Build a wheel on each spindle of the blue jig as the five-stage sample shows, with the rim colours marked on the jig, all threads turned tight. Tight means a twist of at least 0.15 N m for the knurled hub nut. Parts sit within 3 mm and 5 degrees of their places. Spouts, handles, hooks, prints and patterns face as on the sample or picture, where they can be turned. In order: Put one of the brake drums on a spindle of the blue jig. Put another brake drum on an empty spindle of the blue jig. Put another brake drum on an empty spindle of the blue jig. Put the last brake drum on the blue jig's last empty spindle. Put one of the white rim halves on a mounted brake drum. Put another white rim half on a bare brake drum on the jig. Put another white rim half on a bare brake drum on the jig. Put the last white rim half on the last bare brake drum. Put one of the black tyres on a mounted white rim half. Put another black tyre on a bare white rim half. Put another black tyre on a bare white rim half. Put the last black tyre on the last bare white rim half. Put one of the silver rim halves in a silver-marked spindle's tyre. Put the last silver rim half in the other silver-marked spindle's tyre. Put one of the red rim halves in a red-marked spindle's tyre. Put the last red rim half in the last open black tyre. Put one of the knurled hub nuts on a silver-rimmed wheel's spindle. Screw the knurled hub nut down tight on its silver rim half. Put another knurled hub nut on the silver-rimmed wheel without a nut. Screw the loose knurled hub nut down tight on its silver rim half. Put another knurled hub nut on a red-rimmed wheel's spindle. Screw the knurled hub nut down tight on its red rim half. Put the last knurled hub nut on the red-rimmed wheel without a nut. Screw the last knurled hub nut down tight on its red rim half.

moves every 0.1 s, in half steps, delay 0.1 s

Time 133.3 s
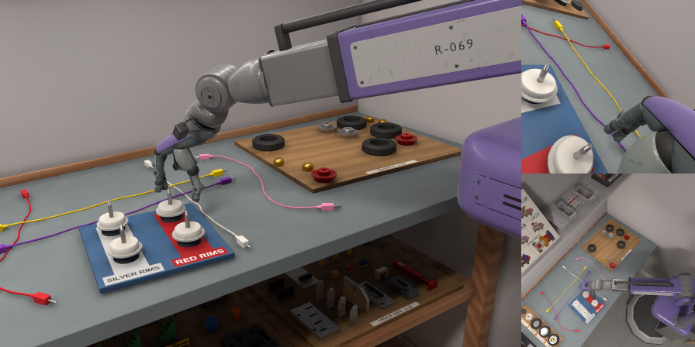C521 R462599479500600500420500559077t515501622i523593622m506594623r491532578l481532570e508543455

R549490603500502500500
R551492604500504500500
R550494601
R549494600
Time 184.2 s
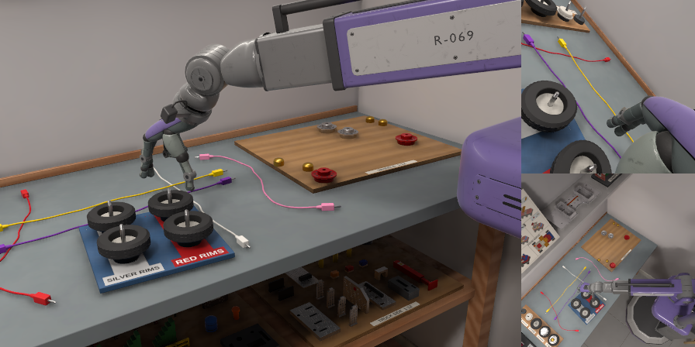C521 R458591471500600500419500559093t515493622i523601620m506601623r492531578l482532570e505536448

Rt500497500i493502499m499447477
Ri494502499m501455470
Rm502476477
hold
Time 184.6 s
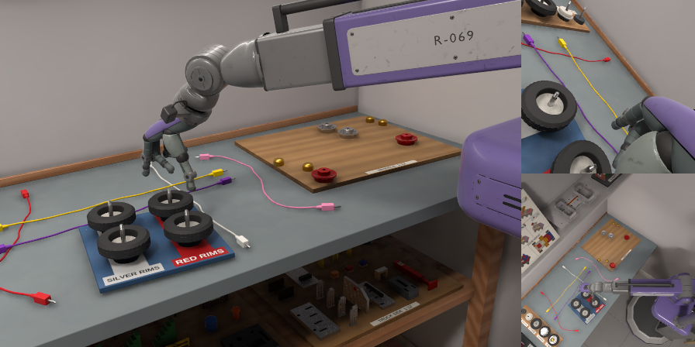C521 R458591471500600500419500559068t515490622i516603619m505544599r492531578l482532570e505536448

Rm500495492
Rm500497493
R509492505t500504500i500497501
R517484518t500507500i500494502
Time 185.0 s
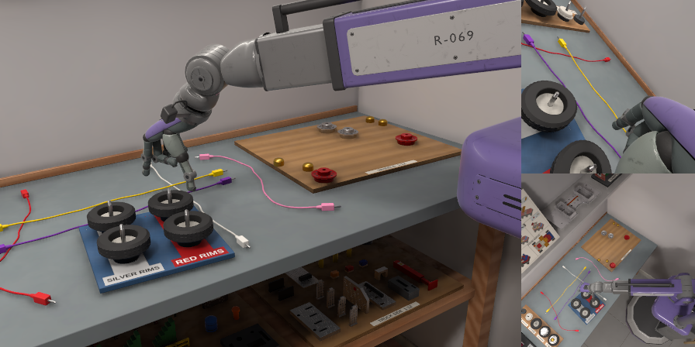C521 R458591471500600500419500559065t515490622i516603619m506537588r492531578l482532570e505536448

R534482537500502500500t500510500i500491502
R552488557500504500500t500510500i500490503
R565496573500506500500t500510496i500492499
R571500579500506500500t500511489i500491493
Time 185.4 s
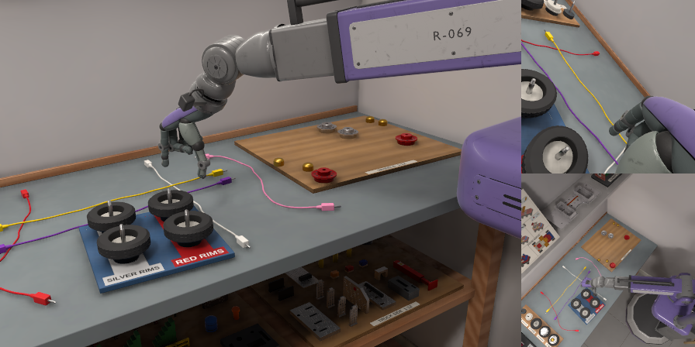C521 R466588480500600500420500561047t515502622i516592622m506536587r492531578l482532570e511534453

R574504583501506498500t500510487i500491488
R574506583t501509489i501491486
R573506584500506500500t501509493i501491490
R573504584502506501500t500505497i501491495
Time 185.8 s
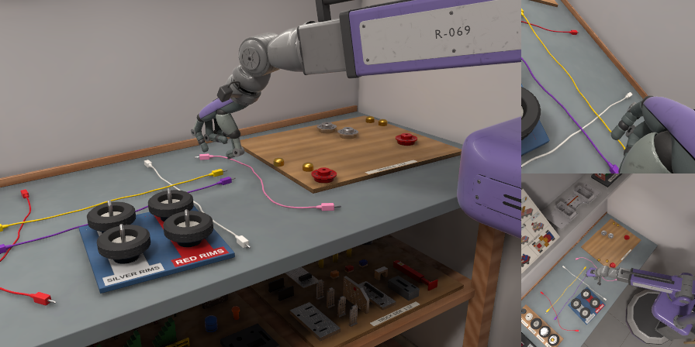C521 R481589497500600499423500563028t516515608i516580608m506536587r492531578l482532570e523534466

R574504583502506501500t500505498i500497499
R575506584501506498500t500504498i500497500
R574506583501506498500t500503499i500497499
R574506583501506498500t501508498i502489496m500499497r500499497l501500498
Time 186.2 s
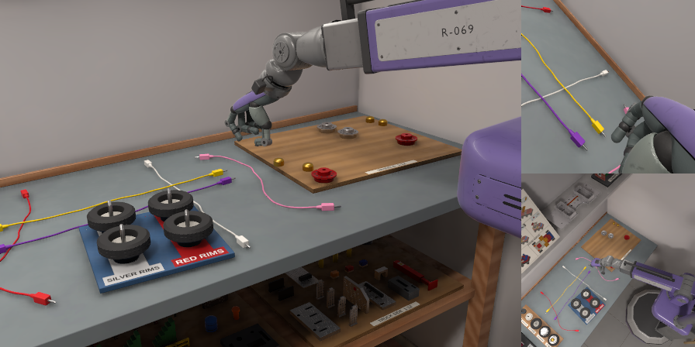C521 R496591514500600500425500567018t516522605i517574606m506536587r492531578l482532570e535536479

R575506584500506500500t500501500i500499500m500500501r499500500l500500501
R573506584500506500500t501504498i501496499m500500499r500500499l501500500
R573506584501506498500t500497500i499504502m500501502r500500501l500500502
R572504582501506498500
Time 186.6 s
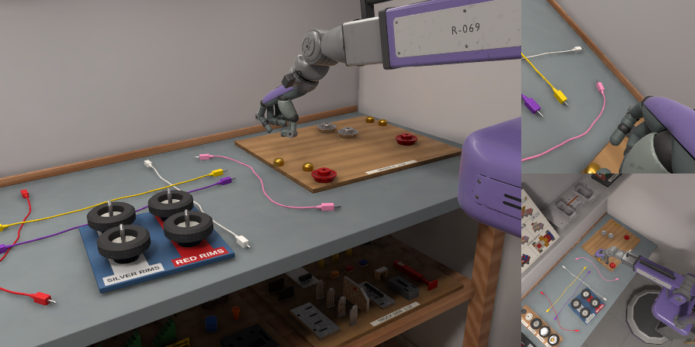C521 R511592532500600499428500570011t517526603i518569604m506536586r491531578l482532570e546537494

R575504581503506499500m500500501
R574506583502506501500
R574506583500506500500
R572506582
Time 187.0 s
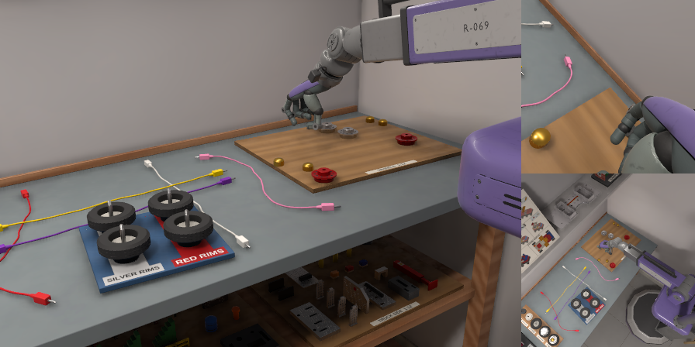C521 R526594549499600500431500572016t517523604i517572606m506536587r492531578l482532571e558539508

R574506583501506498500
R574506583503506499500
R574506583503506499500
R572508582500506500500
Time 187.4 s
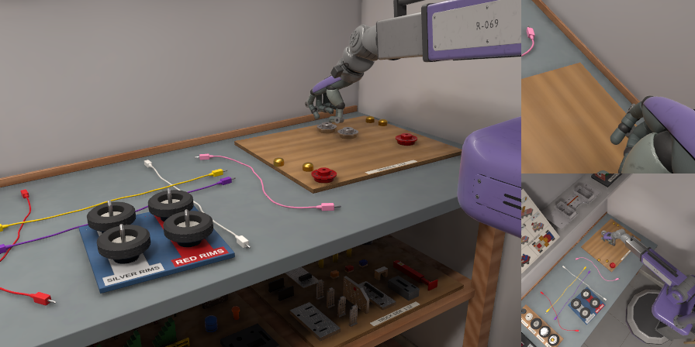C521 R541595567500600500434500575016t517523604i517572606m506536587r492531578l482532571e569540523

R570514578500506500500
R564522572501506498500
R549528554
R530528532
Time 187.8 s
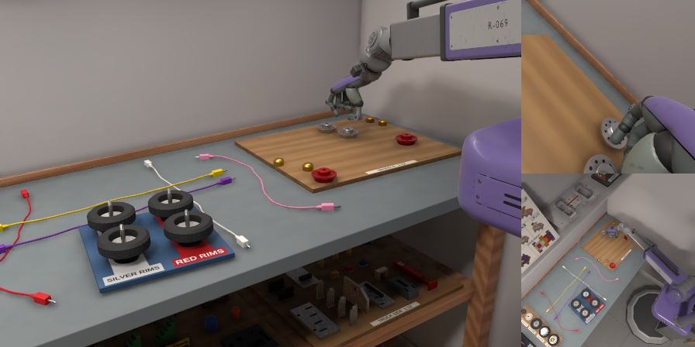C521 R555599583500600499437500577016t517523604i517572606m506536587r492531578l482532571e580543538

R515520514
R505508503
hold
hold
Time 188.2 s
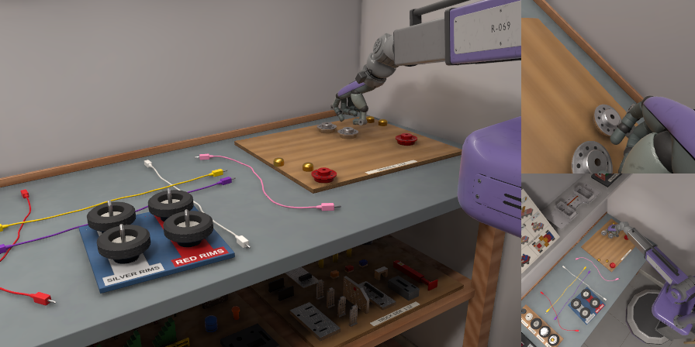C521 R558603586500600500437500578016t517523604i517572606m506536587r492531578l482532571e583547543

hold
hold
R498498499
R497498498
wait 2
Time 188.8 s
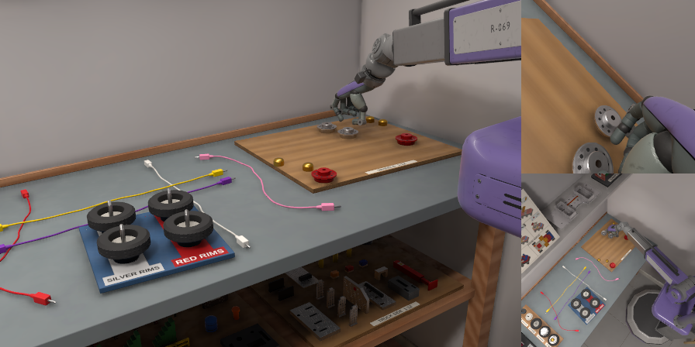C521 R557603586500600500437500578016t517523604i517572606m506536587r492531578l482532571e583547543

hold
R504506498
R507514497
R506520499
R503520499
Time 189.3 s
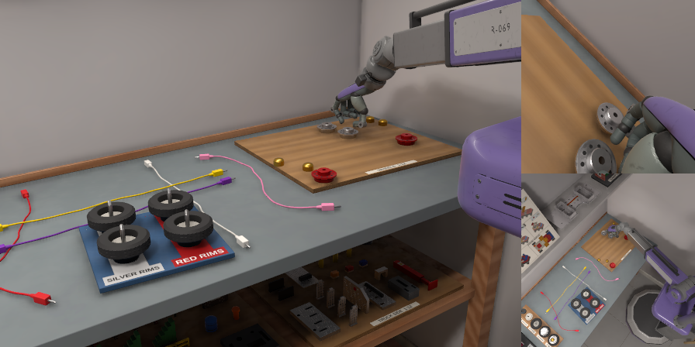C521 R558605585500600500437500578016t517523604i517572606m506536587r492531578l482532571e583549543

R501518498
R501512498
R501506498
hold
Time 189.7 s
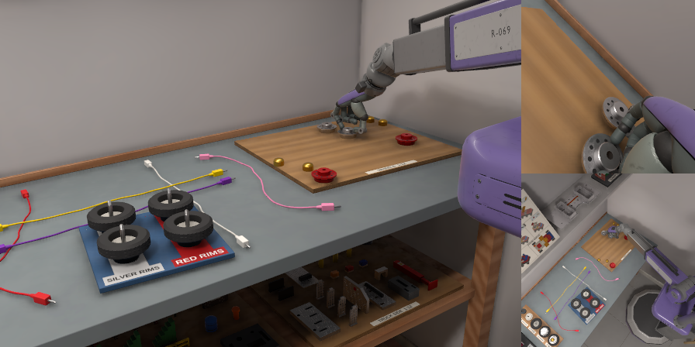C521 R558609586500600500437500578016t517523604i517572605m506536587r492531578l482532571e583552543

hold
Rt500503500i500497500
Rt501505500i501495500
hold
Rt500503500i500495500
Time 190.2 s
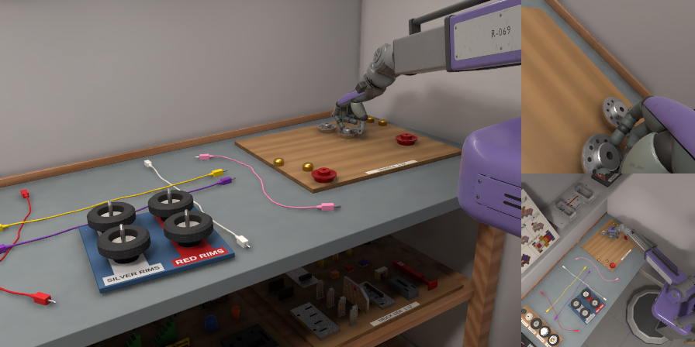C521 R558609586500600500437500578012t517526604i517569605m506536587r492531578l482532571e583552543

Rt499498500i500495500
Rt500498500i500499500
Rt500501499i500499499m500499498r500500497l501500498
Rm500498496r500499496l501500497
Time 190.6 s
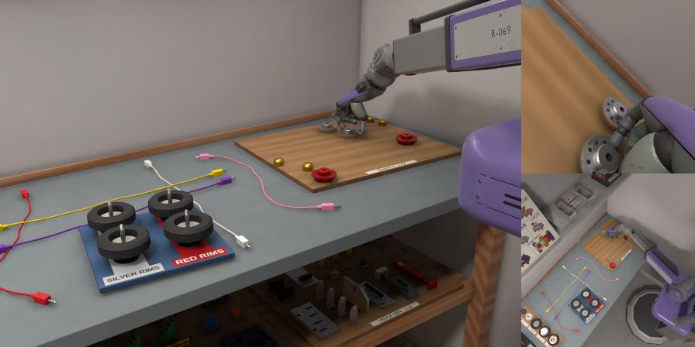C521 R558609586500600500437500578011t517525604i518566605m506536587r492531578l482532571e583552543

Rt500504499i500499500m500498496r500499496l502499496
Ri500498500m500499496r500499496l501499497
Rm500499497r500499496l501500497
Rm500500497r500499496
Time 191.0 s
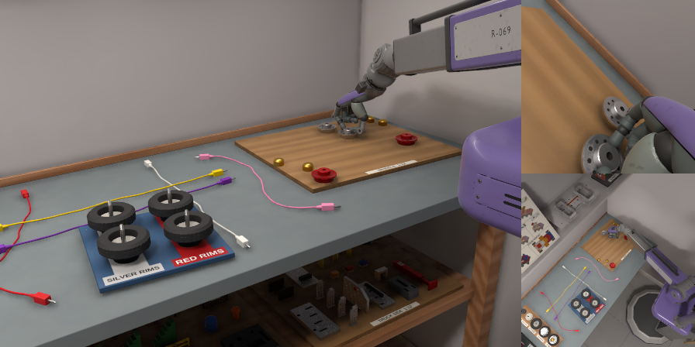C521 R558609585500600500437500578008t517527604i518566605m506534582r492530574l483531566e583552543

hold
R498490499
R499472497
R491448485
R478430468
